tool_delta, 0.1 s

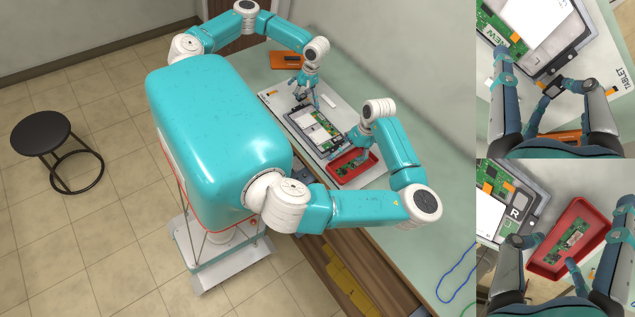R 425 821 538, 2 100 -1, 39 -2 -92, 49, tips 0 -31 123, 96 0 108, 0 31 124, -96 0 108. L 281 822 806, 0 100 1, -81 1 -59, 30, tips 0 22 123, 84 0 118, 0 -22 123, -77 0 121. Base. Camera 889, 2 85 52, 100 -3 0

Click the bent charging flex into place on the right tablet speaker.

R497553501500502511501t500500500i500500500m500500500r500500500 L539501500501500508485t500484492i500500500m500523488r500500500 B500500500
